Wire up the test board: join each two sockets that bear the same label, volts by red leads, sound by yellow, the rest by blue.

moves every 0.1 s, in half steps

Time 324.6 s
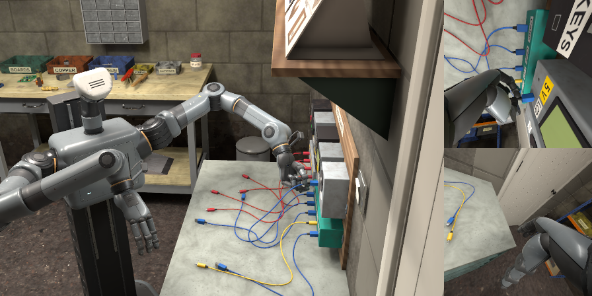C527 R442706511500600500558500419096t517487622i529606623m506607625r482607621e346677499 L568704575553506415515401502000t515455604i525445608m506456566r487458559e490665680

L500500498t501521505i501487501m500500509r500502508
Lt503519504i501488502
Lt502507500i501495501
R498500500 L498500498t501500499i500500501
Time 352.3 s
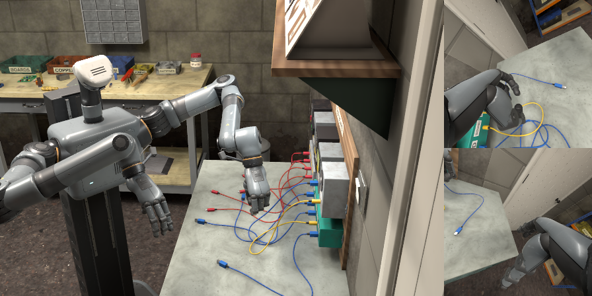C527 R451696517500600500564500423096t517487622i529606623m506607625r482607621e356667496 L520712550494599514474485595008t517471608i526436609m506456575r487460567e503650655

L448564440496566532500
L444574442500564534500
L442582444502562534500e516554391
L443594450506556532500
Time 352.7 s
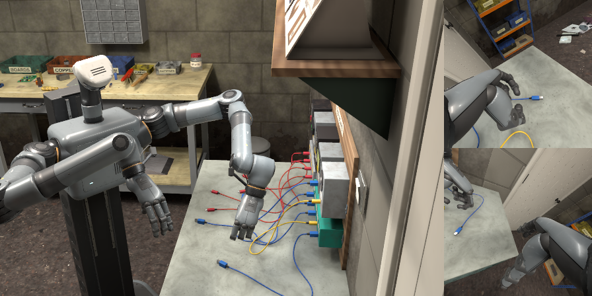C527 R451696517500600500564500423096t517487622i529606623m506607625r482607621e356667496 L508728538478595521526485595008t517471608i526436609m506456575r487460567e507659634

L453600458506546527500
L472590478505528516500
L490572493
L500538500
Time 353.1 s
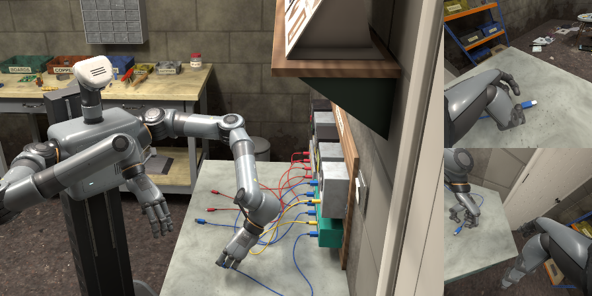C527 R451696516500600500564500423096t517487622i529606623m506607625r482607621e356667496 L501747532472591531549486586008t517471608i526436609m506456575r487460567e506674618

L500510502
hold
hold
hold
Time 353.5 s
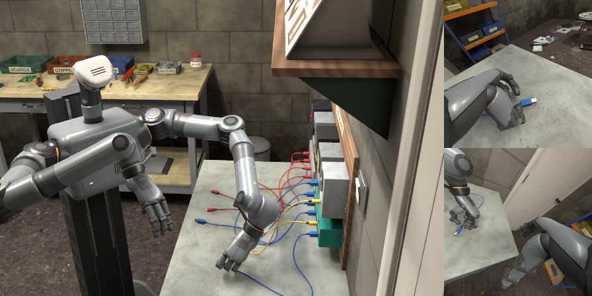C527 R451696517500600500564500423096t517487622i529606623m506607625r482607621e356667496 L501749532472591530548486586008t517471608i526436609m506456575r487460567e506675618

hold
L500502502
L496506504
L494508506500498500500
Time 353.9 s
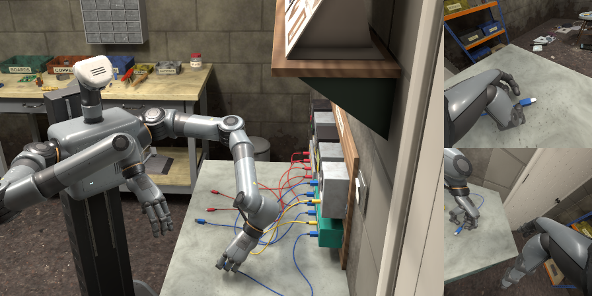C527 R451696517500600500564500423096t517487622i529606623m506607625r482607621e356667496 L501750533472591530548486587008t517471608i526436609m506456575r487460567e506675618

L494508506
L494508506500498500500e502496504
L494508506500496500500e502492504
L496508504
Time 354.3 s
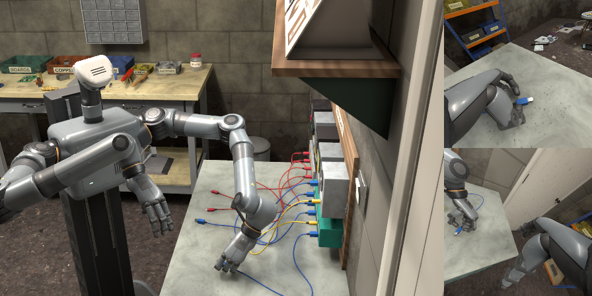C527 R451696517500600500564500423096t517487622i529606623m506607625r482607621e356667496 L499751534471591530546486588008t517471608i526436609m506456575r487460567e507674619

L498508502
L500510500
L500510500
L500510500
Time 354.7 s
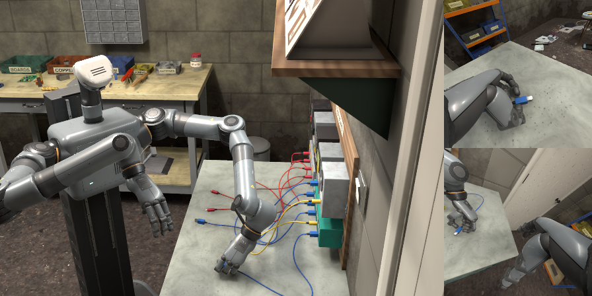C527 R451696517500600500564500423096t517487622i529606623m506607625r482607621e356667496 L499754534471591530546486588008t517471608i526436609m506456575r487460567e506675619

L500508500
L500508500
L500508500
L500510500
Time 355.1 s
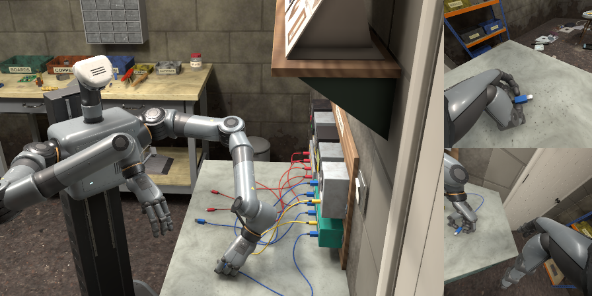C527 R451696517500600500564500423096t517487622i529606623m506607625r482607621e356667496 L499755534471591530546486588008t517471608i525436609m506456575r487460567e506676619

L500500500
hold
hold
hold
hold
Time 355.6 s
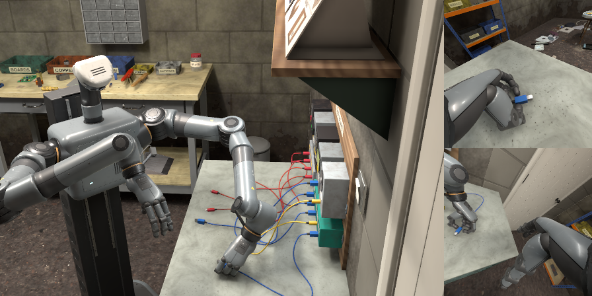C527 R451696517500600500564500423096t517487622i529606623m506607625r482607621e356667496 L499755534471591530546486588008t517471608i525436609m506456575r487460567e506676619

hold
Lt500494500i499505500
hold
Li499505500
Lt500502500
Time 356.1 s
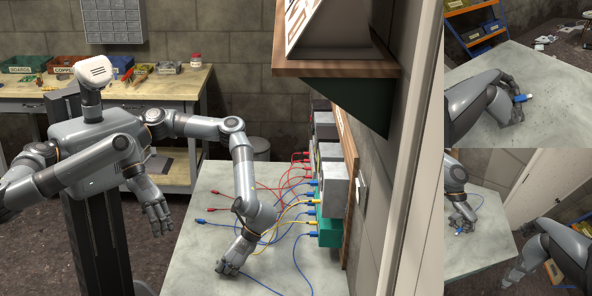C527 R451696517500600500564500423096t517487622i529606623m506607625r482607621e356667496 L499755534471591530546486588002t517467608i525440609m506456575r487460567e506676619

Lt501496497i500506497m500500499r500500499
Lt502487493i499513492m500500497r500500497
Lt503482491i499516490
Lt502487494i499512493m500500497r500500497
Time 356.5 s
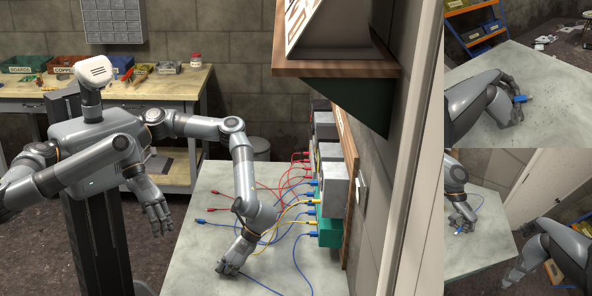C527 R451696517500600500564500423096t517487622i529606623m506607625r482607621e356667496 L499755534471591530546486588001t517466607i525442608m506456572r487460564e506676619

Lt501492497i499509496m500500497r500500497
Lm500500497r500500497
Lt502491496i499509495m500500497r500500497
Lm500500497r500500497
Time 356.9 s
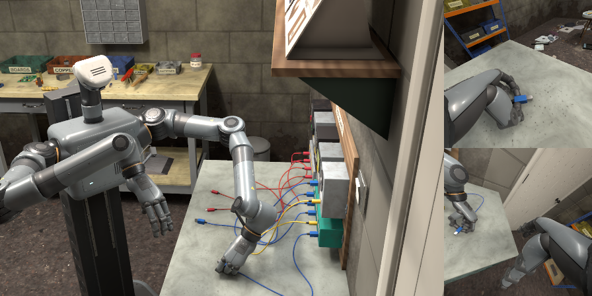C527 R451696517500600500564500423096t517487622i529606623m506607625r482607621e356667496 L499755534471591530546486588001t517466607i525442609m506456569r487460561e506676619

hold
Lm500500497r500499498
hold
hold
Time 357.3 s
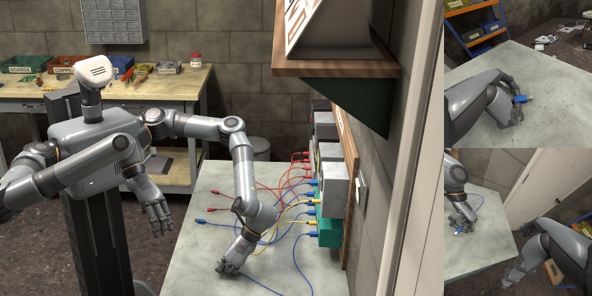C527 R451696517500600500564500423096t517487622i529606623m506607625r482607621e356667496 L499755534471591530546486588001t517466607i525442609m506456565r487459558e506676619

L500470500m500499498r500499499
L502440502500502498500
L511412513505510488500t502490496i499510494r500499499
L522402526512518479500t502488495i499512493e497436512
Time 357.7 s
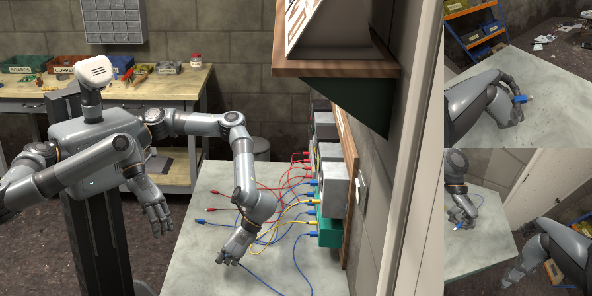C527 R451696517500600500564500423096t517487622i529606623m506607625r482607621e356667496 L501744535476592532548483586001t517466607i525442609m506455563r486458557e507670621

L537410543517530465500t503486493i499514491e493430512
L548430556519540453500t503484492i499516490e493440512
L554450562520544447500t504482491i499517489e493448520
L555458566518546447500t504480489i499519487
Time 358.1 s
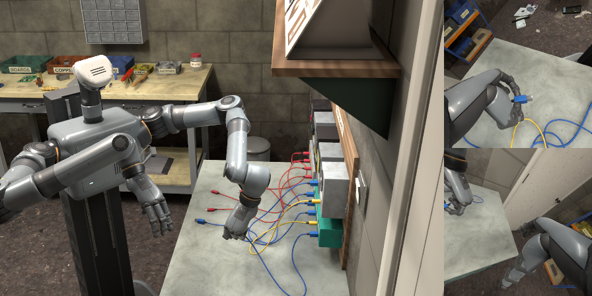C527 R451696516500600500564500423096t517487622i529606623m506607625r482607621e356667496 L510729545509590543558460571001t516466607i525442609m506455563r486457557e506657625

L553462570514548447500
L553462570512550447500
L553464572508550448500
L551468572504550450500
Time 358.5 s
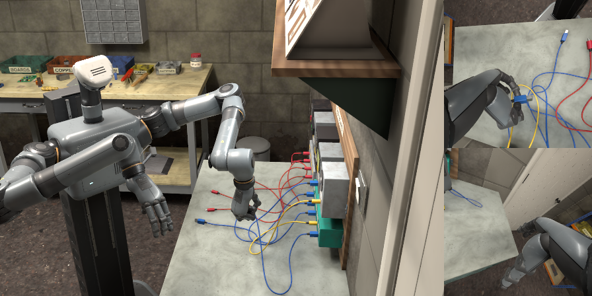C527 R451696516500600500564500423096t517487622i529606623m506607625r482607621e356667496 L525719561562570536556429543001t516466607i525442609m506455563r486457557e505651638

L542484561503542458500
L531500544500532470500
L516506523501518484500
Lt504484492i499516490
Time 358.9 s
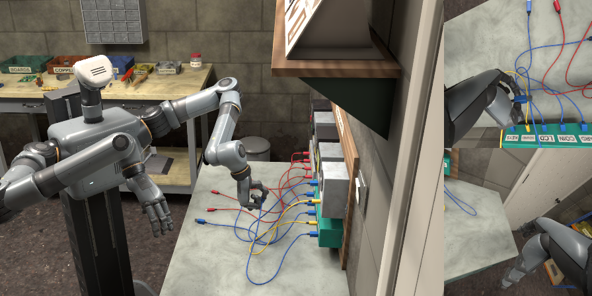C527 R451696517500600500564500424096t517487622i529606623m506607625r482607621e356667496 L533717571583553518546417530001t516466607i525442609m506455563r486457557e504651651

L500500500t503488495i499513493m500500499r500499499
Lt502491496i499510494
hold
R500490502e500492500 L500492500e498484498
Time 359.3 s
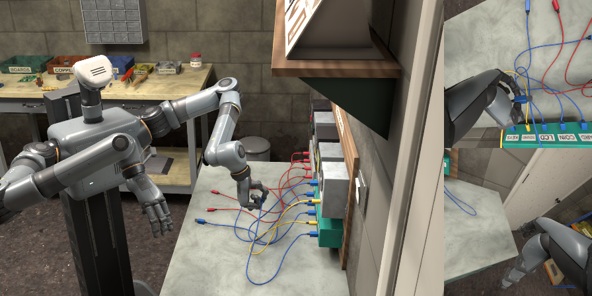C527 R451696517500600500564500423096t517487622i529606623m506607625r482607621e356667496 L533717570583553518546416530001t516466607i525442610m506455562r486456556e504651651

R500476500e500478500 L500478500e498470500
R500462500e500462500 L500460500e500462502
R498452500e500454500 L498450502e500456502
R498446502e500452500 L500446502e498452502
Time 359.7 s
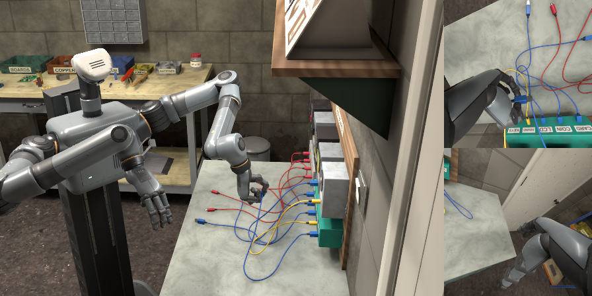C527 R451688516500600500564500423096t517487622i529606623m506607625r482607621e356660496 L533709570583553519546416530001t516466607i525442610m506455562r486456556e504643651

R500452500e500456500 L500454500e498456500
R500460500e500462500 L500462500e500462500
R500462500e500462500 L500462498e500462500
R500462500e500462500 L500462500e500462500
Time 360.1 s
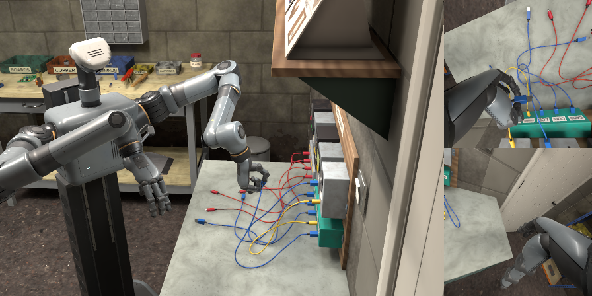C527 R451678517500600500564500423096t517487622i529606623m506607625r482607621e356651496 L533699570583553519546417530001t516466607i525442610m506455562r486456556e503634651

R500464500e500462500 L498462500e500462500
R500466500e500464500 L498464500e500464500
R500474500e498468500 L500474500e502468500
R500488500e498482500 Le502480498
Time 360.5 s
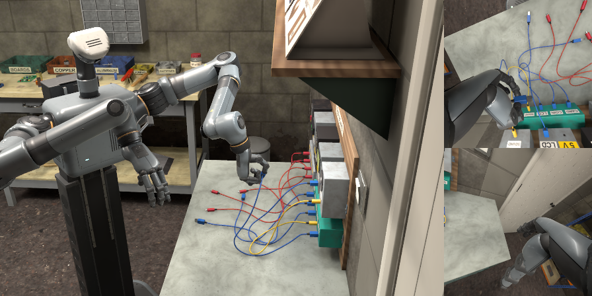C527 R451671517500600500564500423096t517487622i529606623m506607625r482607621e356643496 L532692571583553518546417530001t516466607i525442610m506455562r486456556e504626651

hold
L500500500
hold
hold
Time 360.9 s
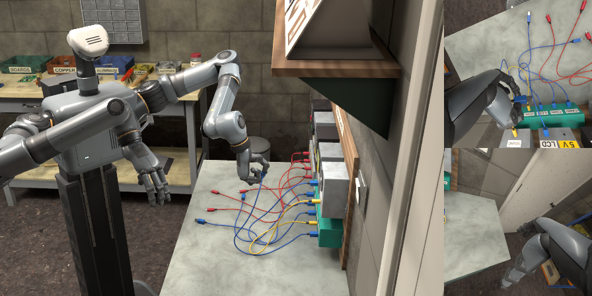C527 R451671516500600500564500423096t517487622i529606623m506607625r482607621e356642496 L533692570583553519546417530001t516466607i525442610m506455562r486456556e504625651

hold
L513506519499512490500
L525516538495528480500
L536522559492542471500t502489495i499511493m500500501r500501501
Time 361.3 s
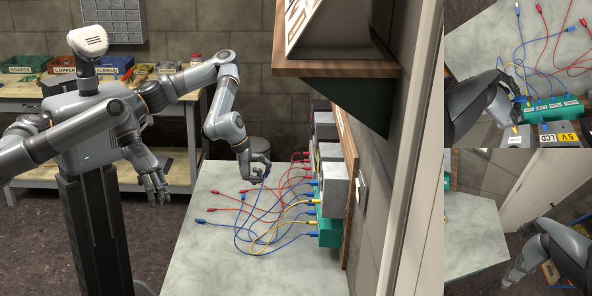C527 R451671516500600500564500423096t517487622i529606623m506607625r482607621e356642496 L537694575590544505541413526001t516466607i525442610m506455562r486456556e502627658

L543520573491552465500t502490496i499510494
L544514579489558465500t503488495i499512493
L542508577486560467500t503486493i499514491
L541506577486562471500t504484492i499516490
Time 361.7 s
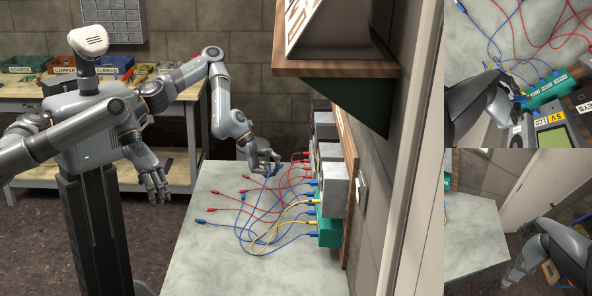C527 R451671517500600500564500424096t517487622i529606623m506607625r482607621e356642496 L547696590591519463528406519001t516466607i525442610m506455563r486457557e489630685

L541510575486566475500t504482491i499517489
L545522573487568481500t505480490i499519487
L547538574489568485500t505479489i499520486
L551540572493568489500
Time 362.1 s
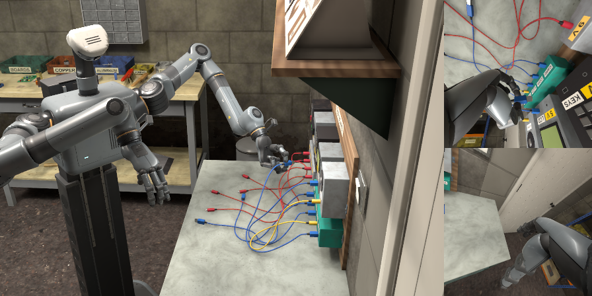C527 R450671517500600500564500423096t517487622i529606623m506607625r482607621e356642496 L555701605563503423523404515000t516465608i525442610m506455563r486457557e474630697

L554532562497564492500
L558518536500540496500
L558504506500516498500e551498460
L541498493
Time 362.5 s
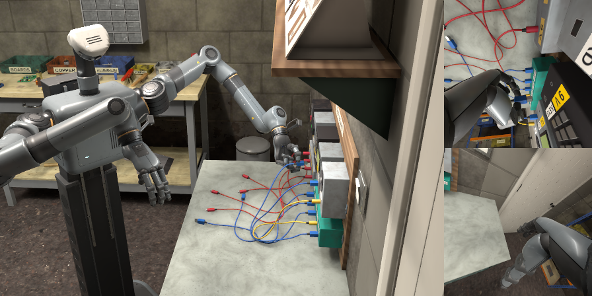C527 R451671517500600500564500423096t517487622i529606623m506607625r482607621e356642496 L567705610541501409523403509000t516465608i525442610m506455563r486457557e483631690

L521498493
Lt504481489i498519486
L502498502t504485492i499516490m500500499r500499499
Lt503490495i499512493
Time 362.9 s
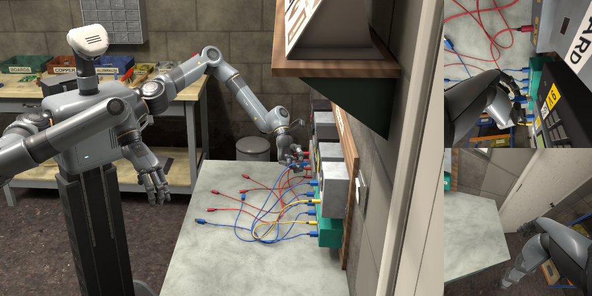C527 R451671517500600500564500423096t517487622i529606623m506607625r482607621e356642496 L568704610542501409523403509000t516465608i525442610m506455563r486457556e485631688

Li499511493
L500500498
L504500496502498502500m500500501
L510498495504498504500
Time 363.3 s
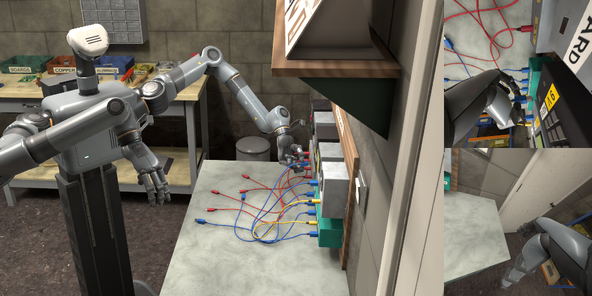C527 R451671517500600500564500423096t517487622i529606623m506607625r482607621e356642496 L569704610543503410524403509000t516466608i525442610m506455563r486456556e486631688

L514498495506498504500
L512500495506498502500
L510500497
L510498497
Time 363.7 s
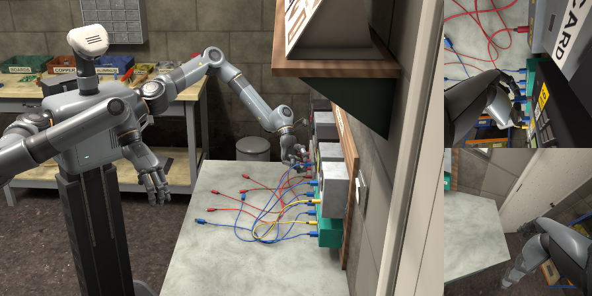C527 R451671517500600500564500423096t517487622i529606623m506607625r482607621e356642496 L572705609544506410525403506000t516466608i525442610m506455563r486456556e487631687

L508498499
L506498500
L506500500
L504500498
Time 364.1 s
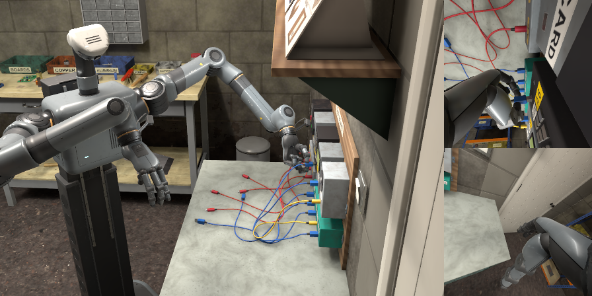C527 R451671517500600500564500423096t517487622i529606623m506607625r482607621e356642496 L573704608544506410525403506000t516466608i525442610m506455563r486456556e488631686

Lt503489495i499512493r500501501
hold
Lt503487494i499514492
Lt504485492i499516490
L502500502500498500500t505482490i499518487
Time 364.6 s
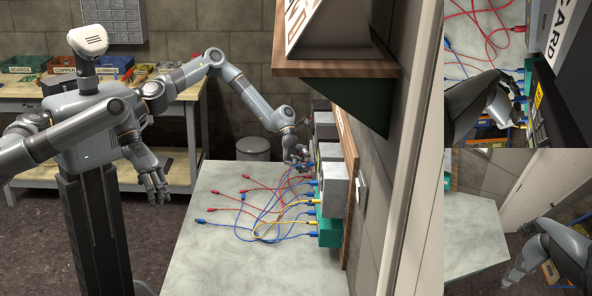C527 R451671517500600500564500423096t517487622i529606623m506607625r482607621e356642496 L573704608544506410525403506000t516465608i525442610m506455563r486457557e488631685

L506498504500492500500t505480489i499520486
L509498509500484498500t505479488i498521485
L510498507500480496500
L512500505502480496500
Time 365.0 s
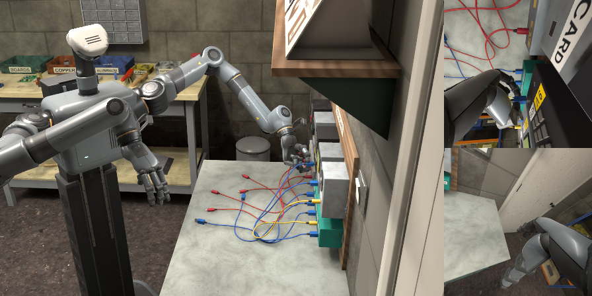C527 R450671516500600500564500423096t517487622i529606623m506607625r482607621e356642496 L574704609553505416523403509000t514465607i525442610m506455563r486457557e487631687

L514500503502482498500
L514498503500486498500
L518498503500492498500
L520500503
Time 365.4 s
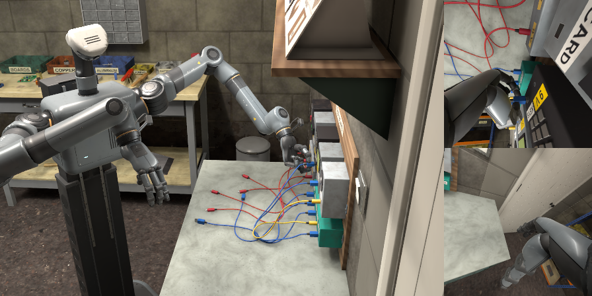C527 R450671516500600500564500423096t517487622i529606623m506607625r482607621e356642496 L575704609559505420522403510000t514464607i525442610m506455563r486457557e486631687

L522500504
L524500502
hold
hold
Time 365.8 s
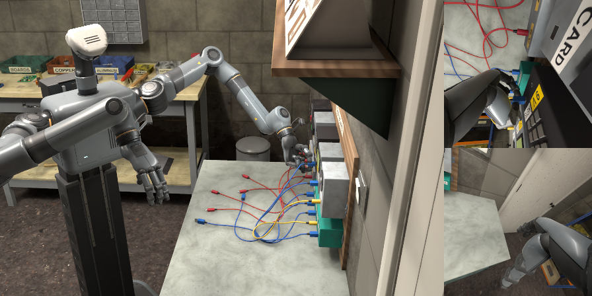C527 R450671517500600500564500423096t517487622i529606623m506607625r482607621e356642496 L577704609560505420522403510000t513464606i525442610m506455563r486457557e487631687

L516500501
hold
hold
hold
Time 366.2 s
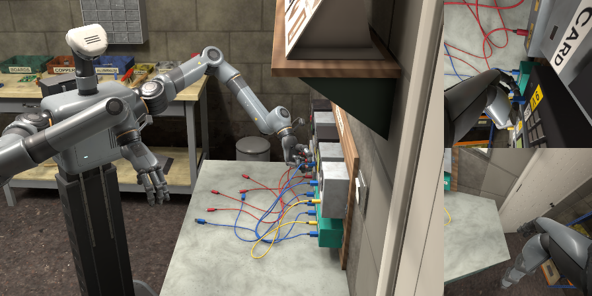C527 R450671517500600500564500423096t517487622i529606623m506607625r482607621e356642496 L577704609560505420522403510000t513464607i525442610m506455563r486457557e487631687

L512500501t507483491i499519486m500500501
L508500501t505493497i499509493m500501505r500501504
L504500500500500500500t504505500i501496497m500500506r500501505
L502500500t503510502i501492499m500501508r500503507
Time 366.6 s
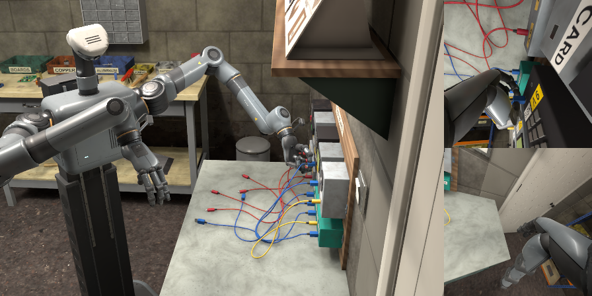C527 R451671517500600500564500423096t517487622i529606623m506607625r482607621e356642496 L577704609560505420522403510002t515466606i525439608m506456568r487459561e487631687

L500502500t503512502i501491500m500500508r500502508
Lt502507501m500500507r500501508
Lt501502500i500499500r500499506
Lm500499504
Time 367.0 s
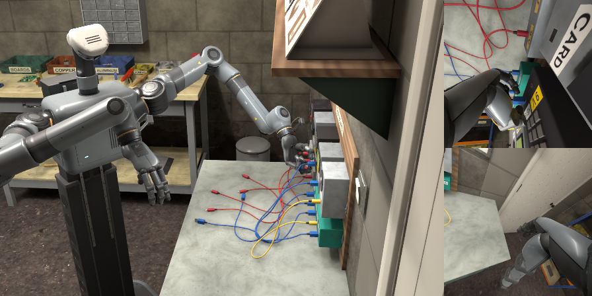C527 R451671517500600500564500424096t517487622i529606623m506607625r482607621e356642496 L577704610560505420522403510013t518475608i526433609m506457574r487460569e487631687

Lm500499504r500499501
Lr500499500
R500500498 L496500498t500497500i500503500m500499502r500500498
L481500515t500497499i500503499m500499500r500500497
L461496535502500502500t500493497i499506497m500501497r500500497
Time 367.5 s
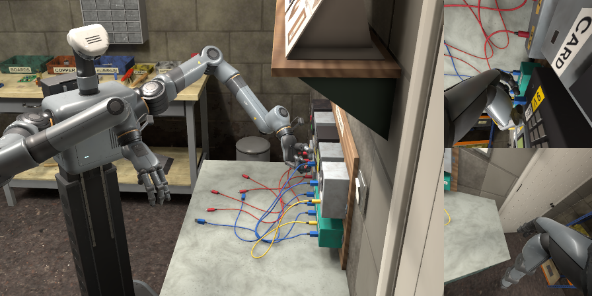C527 R451671517500600500564500423096t517487622i529606623m506607625r482607621e356642496 L575704611560505420522403510010t518473608i526436609m506456576r487460568e485630689

L442478548509496513500t501489496i499509496m500501497r500500497
L432460551520494522500t500501501i500499501m500501500r500501500
L433464539530490532500m500499501r500500501
R500500500 L444478520535488541500r500500501
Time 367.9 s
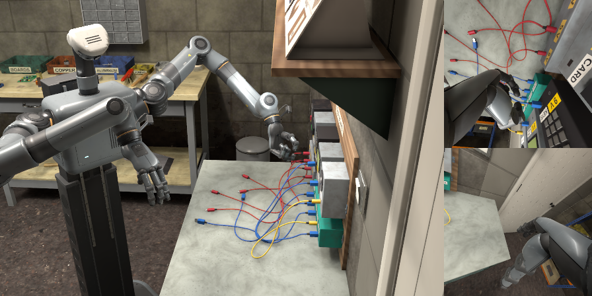C527 R450671517500600500564500423096t517487622i529606623m506607625r482607621e356642496 L562698621561525425535406498005t518469607i525438608m506457574r487460567e474620693

L451494508539484549500
L447510508542480555500
L441524512540474557500
L435532513536470559500
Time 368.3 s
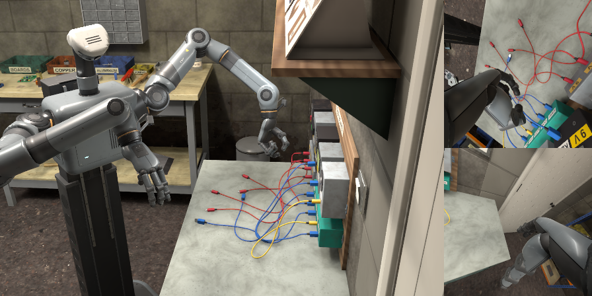C527 R451671516500600500564500423096t517487622i529606623m506607625r482607621e356642496 L550701624554566447569430482009t517472608i526436609m506456575r487460567e476613686

L431536515532466560500
L429542515530460558500
L427546515526456556500
L427548517520452554500
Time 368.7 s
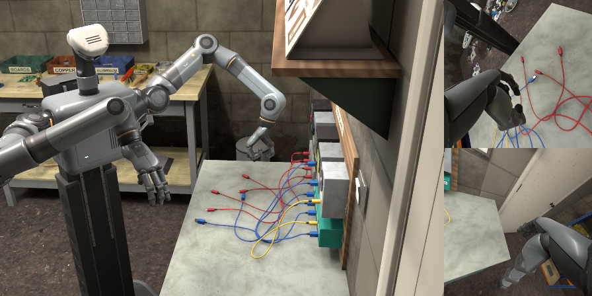C527 R451671517500600500564500423096t517487622i529606623m506607625r482607621e356642496 L534711629530593478595468495009t517472608i526436609m506456575r487460567e484619683

L426550519514446549500
L428552519511440543500
L430552519511438537500
L430552521512434529500
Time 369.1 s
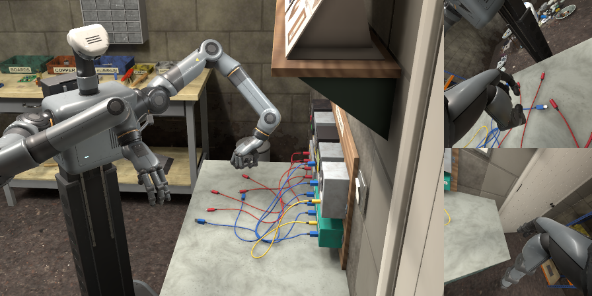C527 R451671517500600500564500423096t517487622i529606623m506607625r482607621e356642496 L519721633506600493595496530009t517472608i526436609m506456575r487460567e486623683

L430554521514432523500
L428554519517432517500
L428556519519432513500
L430556519523432512500
